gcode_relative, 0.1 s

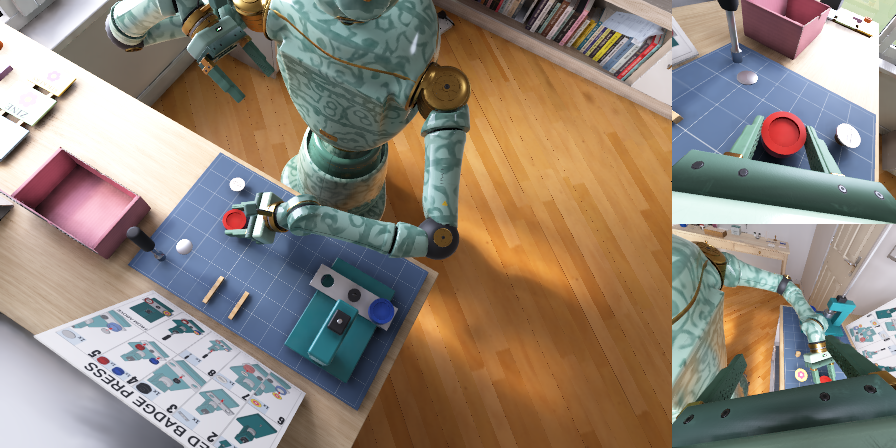R 335 -95 1140, 11 87 -48, 93 8 36, 110. L 534 -49 877, 27 -77 -58, -94 -34 1, 55. Base. Camera 760 278 1815, -34 -11 -93, -49 87 8

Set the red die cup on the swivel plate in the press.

T2 G91 G1 X-0.3 Y0.4 Z1.5 A0.0 B0.0 C0.0 S45.1
